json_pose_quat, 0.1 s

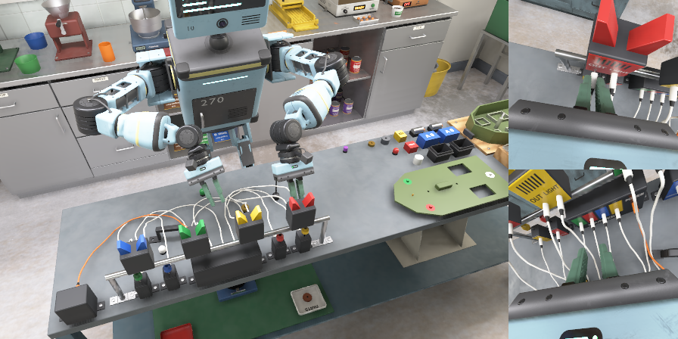R 603 -147 156, 62 18 -77, -1 -97 -23, 21. L 693 80 169, 59 0 -81, 0 -100 0, 9. Base. Camera 1312 -229 952, -70 20 -69, 30 95 -3
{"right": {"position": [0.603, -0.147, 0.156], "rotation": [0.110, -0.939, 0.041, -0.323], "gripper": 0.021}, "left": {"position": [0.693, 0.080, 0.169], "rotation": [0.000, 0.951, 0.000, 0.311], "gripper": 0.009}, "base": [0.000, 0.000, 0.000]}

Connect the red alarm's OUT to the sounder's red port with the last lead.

{"right": {"position": [0.604, -0.147, 0.155]}, "left": {"position": [0.696, 0.080, 0.168], "rotation": [0.000, 0.950, -0.001, 0.311], "gripper": 0.000}}
